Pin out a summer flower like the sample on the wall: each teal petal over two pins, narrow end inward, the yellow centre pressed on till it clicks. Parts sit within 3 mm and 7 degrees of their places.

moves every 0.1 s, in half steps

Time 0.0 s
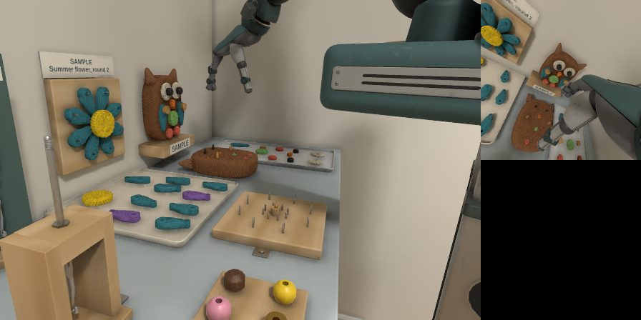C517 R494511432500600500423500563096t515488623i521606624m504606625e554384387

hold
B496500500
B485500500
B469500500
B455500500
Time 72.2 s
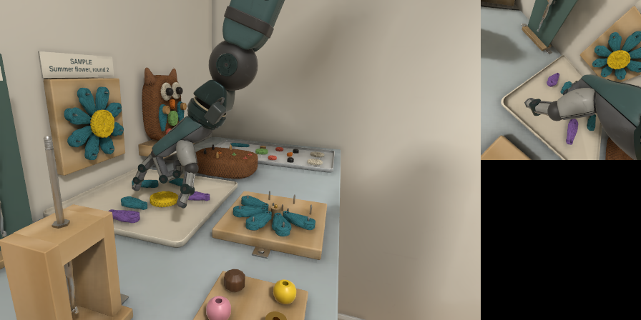C517 R475554373512599497404512524057t568520613i521542563m504642612e537420361

hold
hold
Rt495507502m500482510
Rt491524502m500473515
Rt489533498m500471513
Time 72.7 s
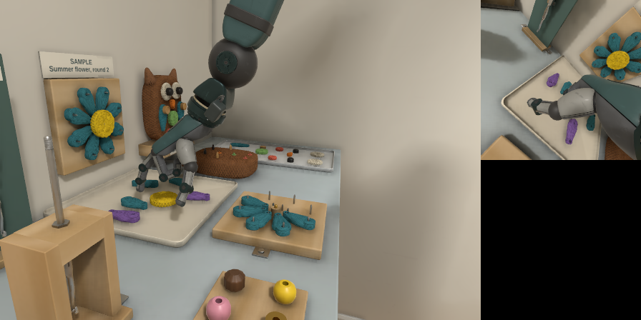C517 R475554373512599497404512524043t564527615i521542563m504628620e537420361

Rt492526497m500469509
Rm499469505
Rm499469501
Rm500470497
Rm501471493
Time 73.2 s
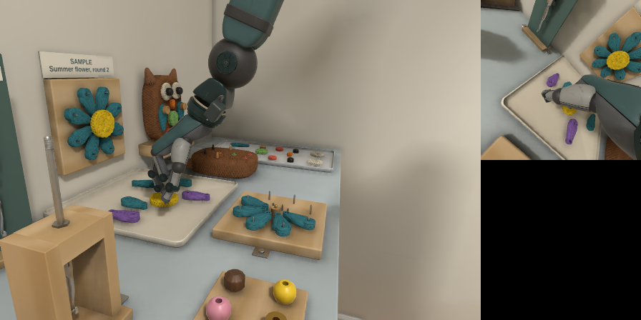C517 R475554373512599497404512524000t556553612i521542563m503579628e537420361

Rm502473490
Rm501475487
Rm501479487
hold
R497500503500500498500
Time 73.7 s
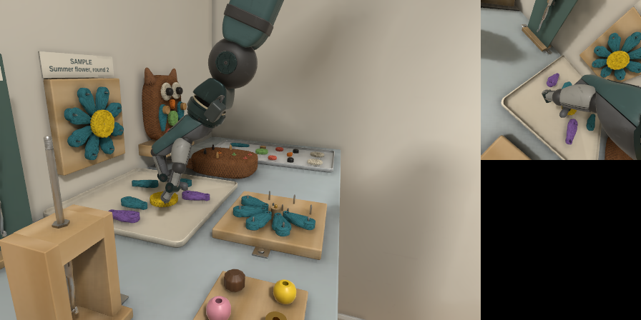C517 R475554373512599497404512524000t556554612i521542563m505541611e537420361

R476504512497502486500
R456510523492504473500
R438514533489504462500
R431514539488504458500
R429514539487504456500
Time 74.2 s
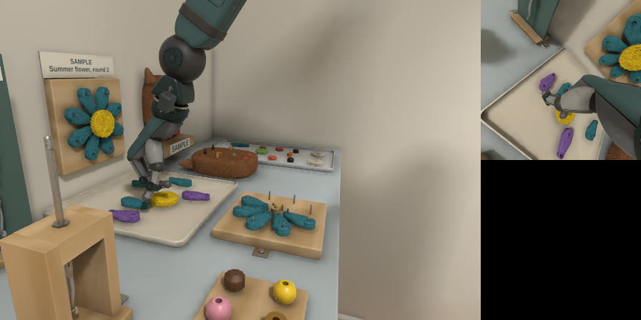C517 R464556379536593490410537525000t556553612i521542563m505540610e531433364

R438512535489504462500
R447510529490504467500
R464504521492504477500
R482500510
R493496504500500498500
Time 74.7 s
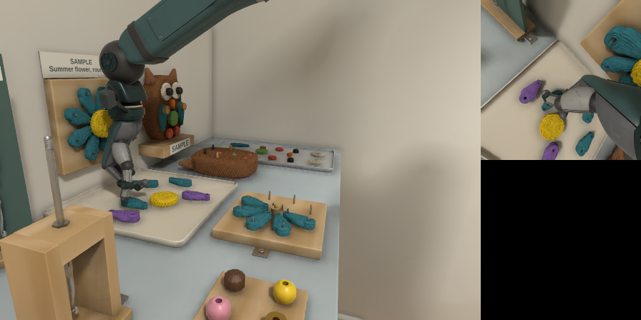C517 R454558385558580482424560524000t556553612i521542563m505540610e525463368

hold
hold
R496506499500504500500t501497501
R493510498500506500500
R493516498t501497501
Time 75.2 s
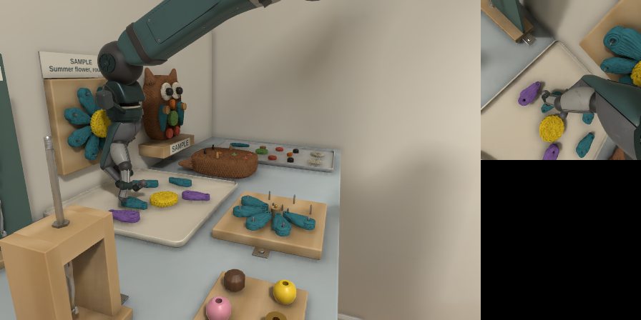C517 R453559384557580481424560525000t557551613i521542563m505540610e525465368

R496518499t501497501
R500520498
R500518500
R500512500t500499500
Rt500499500
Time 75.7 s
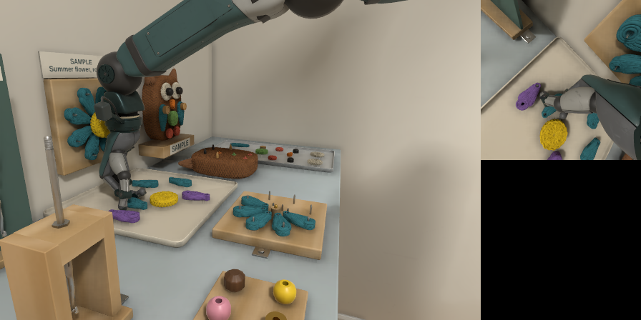C517 R453563384557580481424560526000t558549614i521542563m505540610e525470368

hold
hold
Rt493506500
hold
Rt494505500
Rt494503501
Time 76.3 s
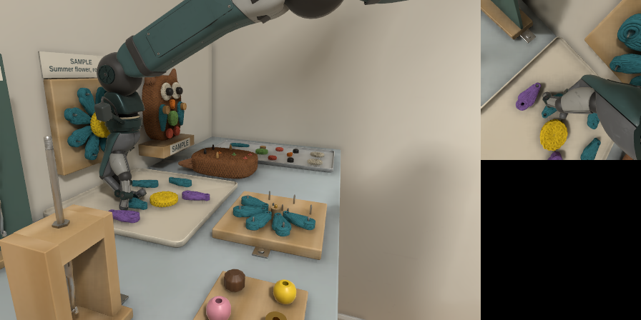C517 R453563384557580481424560526000t552552614i521542563m505540610e525470368

Rt494503501
Rt494502501
Rt494501501
hold
Rt495500501m500501500
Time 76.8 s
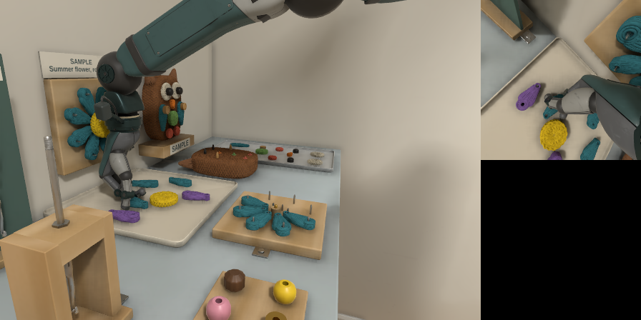C517 R453563384557580481424560526000t547553616i521542563m505540610e525470367

hold
hold
Rt496502500m500499500
R502498500t496503500m500498500
R502490500t496504499
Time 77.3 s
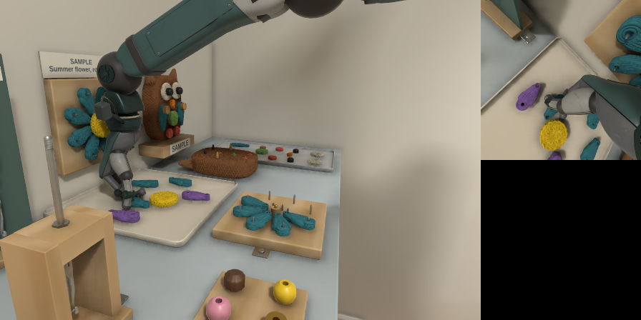C517 R453563384557580481424560526000t545552616i521542563m505540610e525470367

R500476500t496505499m500498499
R500464502t495504499
R510458500500512500500m500498498
R530456497500530500500
R556464495500554500500
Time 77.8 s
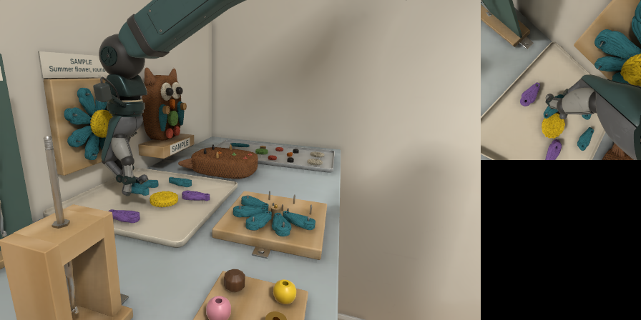C517 R455555384555580475427560533000t545555615i521542563m505539609e526456368

R584480492500580500500
R600494488500594500500
R605500485500598498500
R606502481500598498500
R606502481500598498500
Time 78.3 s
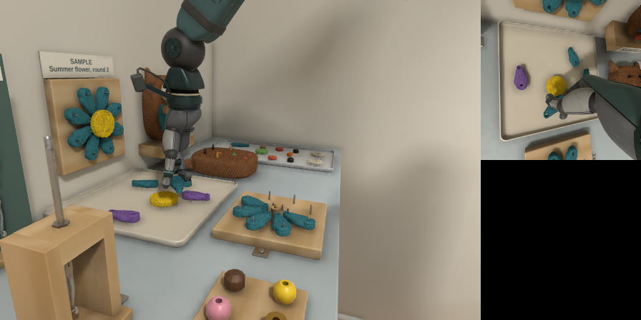C517 R477552379521580444471560575000t545555615i521542563m505539609e535428369

R606502479500598498500
R604502477500598498500
R601502476500596498500
R601500474500594498500
R599500474500592498500
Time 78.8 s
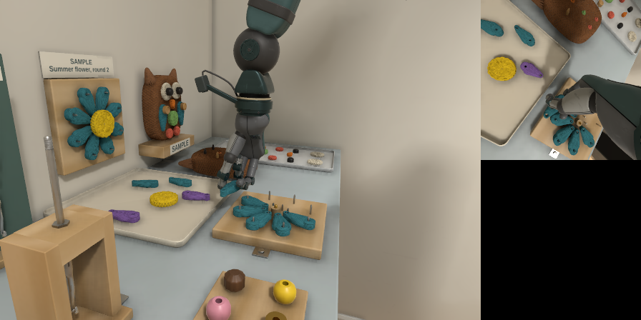C517 R502552374471580447537560571000t545555615i521542563m505539609e545413367

R596502473500590498500
R594502473500590498500
R592502474500590498500
R581504479500580500500
R562506483500562500500
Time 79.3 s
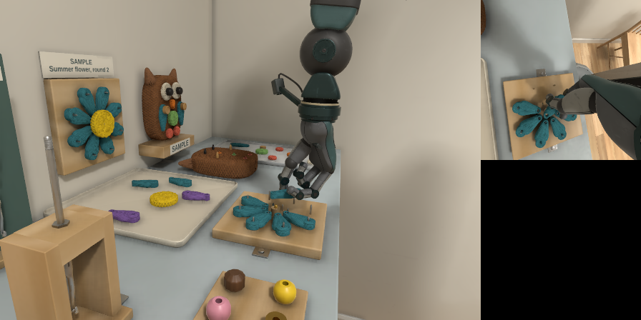C517 R524552369442579482576561524000t545555615i521542563m505539609e549407363

R538506489500540498500
R518504496500518498500
hold
hold
hold
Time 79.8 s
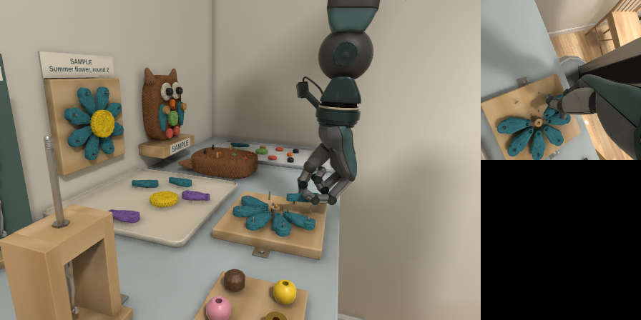C517 R529553368440580493579560510000t545555615i521542563m505539609e549407362

R498502499500494500500
R497506497500488500500
R497510497500490500500
R498510499
R500510500
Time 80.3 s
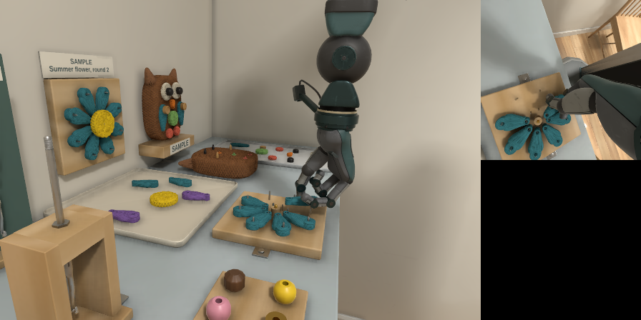C517 R528555367441580489579560514000t545555615i521542563m505539609e548408362

R500512500
R500512500
R500510500
hold
hold
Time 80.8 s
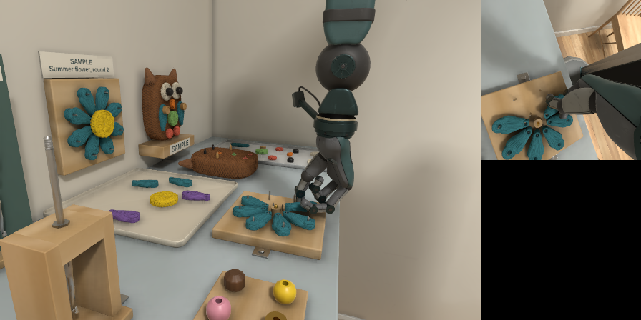C517 R529557367441580489579560514000t545555615i521542563m505539609e546410363

hold
Rt504492503m500502501
Rt503491503m500503501
Rt502491503
Rt502493502m500502501
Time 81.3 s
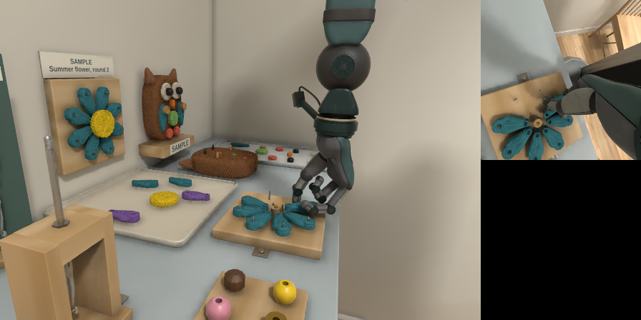C517 R528557367441580489579560514000t548547618i521542563m505541610e546410363

Rt503496501m500500501
Rt502499500m500499500
Rt502500499m500498499
Rt502501499m500497499
hold
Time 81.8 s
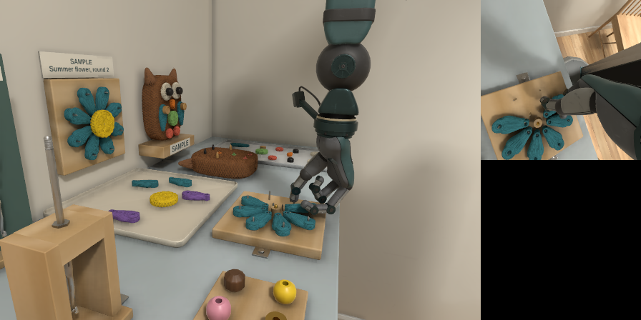C517 R529557367441580489579560514000t551544618i521542563m505540610e546410363

hold
Rt502500499
R502500500t510500497m500501499
R508498498m500502499
R516496496m500503500
R519492493
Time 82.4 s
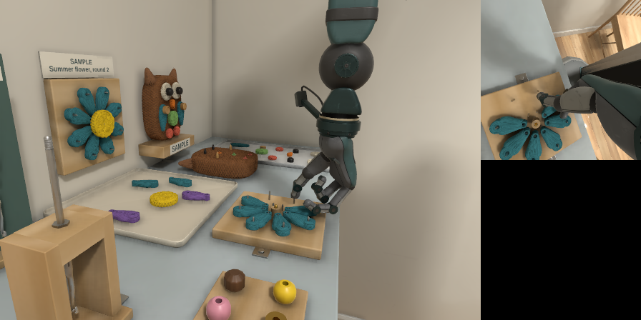C517 R530557367441580489578560514000t561544615i521542563m505540609e546410363

R519484493t498504499m500500501
R515474494t496507498
R499474502t496507498
R470484513500504500500t497505498m500499500
R435496528500508500500t498503499
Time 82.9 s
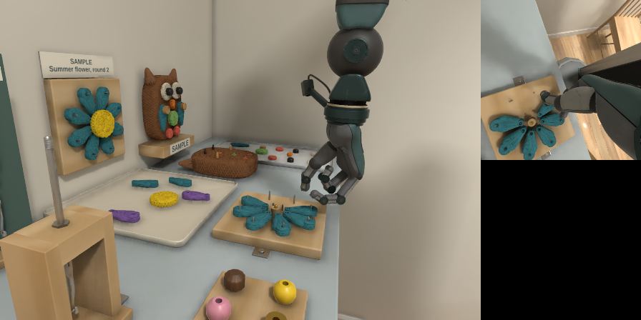C517 R531552367440580490579560513000t557551613i521542563m505540610e550405361

R403500542500512500500t499502499
R386500550500514500500
R381500553500514500500
R381500553500514500500
R381500553500514500500
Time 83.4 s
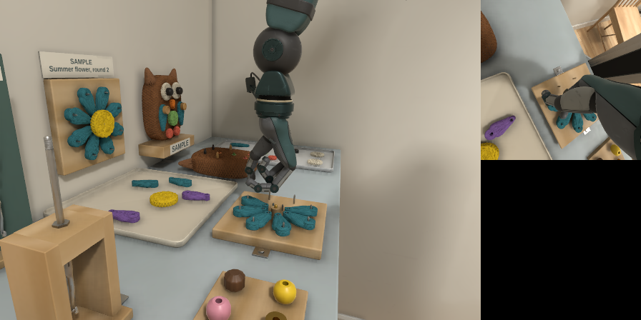C517 R503552379440580497580560504000t556553612i521542563m505540610e545412365

R382498555500514502500
R380498555500514502500
R379500553500512502500
R379500553500512502500
R381500553500512502500
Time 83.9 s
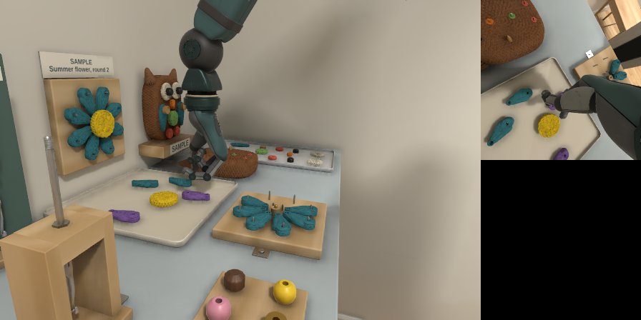C517 R472552393441580504580560495000t556553612i521542563m505540610e536427369

R381498553500512502500
R396504547500512502500
R422514535500508502500
R452522522500506502500
R472526511
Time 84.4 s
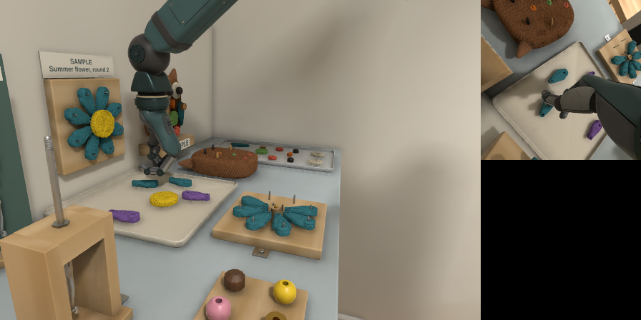C517 R451554403441581508580559488000t556553612i521542563m505540610e528450372

R485522506
R492512502
hold
R500498500500500502500
hold
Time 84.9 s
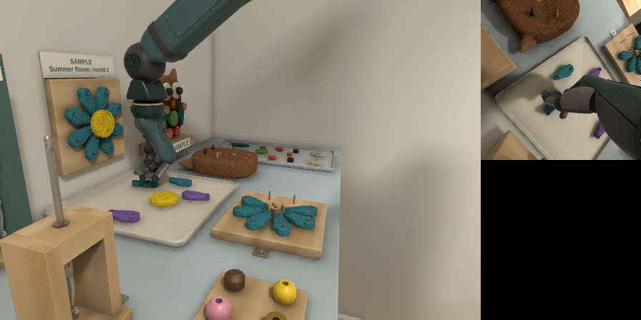C517 R448558404441580509579560488000t556553612i521542563m505540610e528454373

hold
R502506500500496500500t501497501
R501512498500494500500
R501516498500494500500t501497501
R500518500
